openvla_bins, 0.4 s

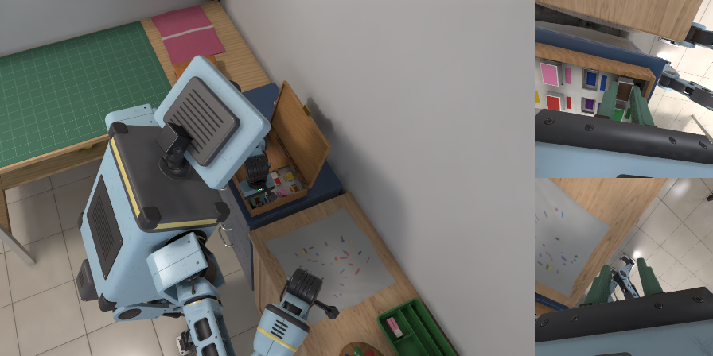R 90 378 1275, 0 56 83, -26 80 -54, 40. L -36 81 1635, 0 56 83, -91 35 -24, 21. Base. Camera 1445, 1 -56 -83

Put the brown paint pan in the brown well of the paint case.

128 128 128 128 128 128 93 126 128 128 128 128 128 0 128 128 128
